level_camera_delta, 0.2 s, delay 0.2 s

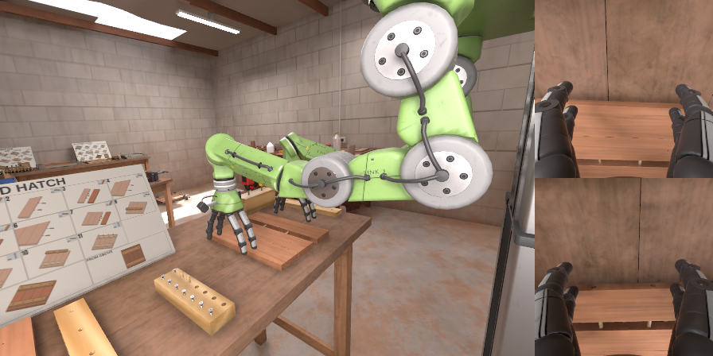R 83 327 863, 0 100 0, 74 0 -67, 126, tips 18 -74 147, 18 74 147, -18 74 147, -18 -74 147. L -122 312 636, 0 100 0, -76 0 65, 126, tips 18 74 146, 18 -74 147, -18 -74 147, -18 74 147. Base. Camera 364, -1 21 98, 100 6 0

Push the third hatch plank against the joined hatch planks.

R500500500t500500500i500500500r500499500 L499513498500502500500i500500500m500500500r500500500 B500500500
